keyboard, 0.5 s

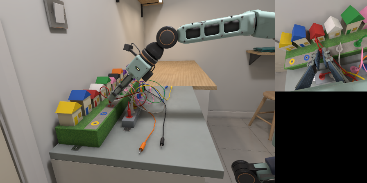R -101 200 578, -70 71 12, 21 3 98, 11. Base. Camera 303, -2 31 95, 100 5 0

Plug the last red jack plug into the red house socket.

> f30 x11
